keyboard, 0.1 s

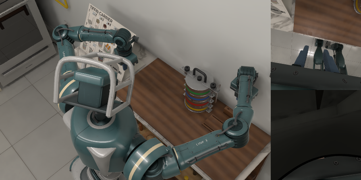R 371 1199 846, 10 99 9, 67 0 -74, 28. L -143 1094 982, 1 100 0, 67 -1 -74, 40. Base. Camera 1378, -8 78 62, 99 10 0

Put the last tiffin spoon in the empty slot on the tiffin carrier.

R> a10 r19 s1 e6 x28
